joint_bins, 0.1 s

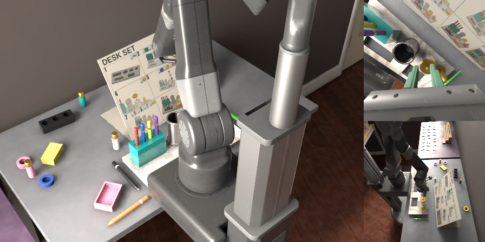R joints 17 26 122 1 31 -64, 323 -148 960, 1 1 -100, 72 -69 0, 25. Torso joints 528. Base. Camera -598 584 1926, 59 -45 -67, -62 -78 -2

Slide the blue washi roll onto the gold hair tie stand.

111 129 125 129 131 143 59 128 128 128 128
